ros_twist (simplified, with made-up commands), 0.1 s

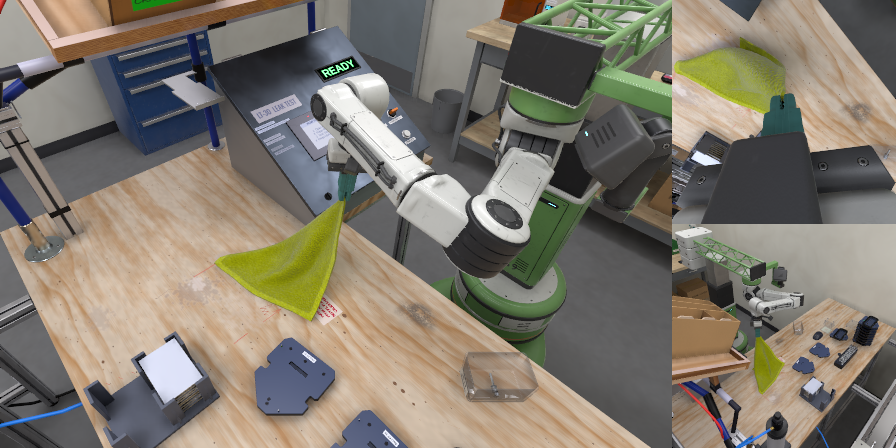R 636 -236 1138, 10 -8 -99, -78 61 -13, 3. Camera 1117 239 1701, -50 -52 -70, -73 69 1

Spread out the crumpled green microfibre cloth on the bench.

twist: {linear: {x: -0.033, y: 0.081, z: 0.252}, angular: {x: -0.03, y: -0.03, z: -0.12}}
gripper: {position: 0.000}
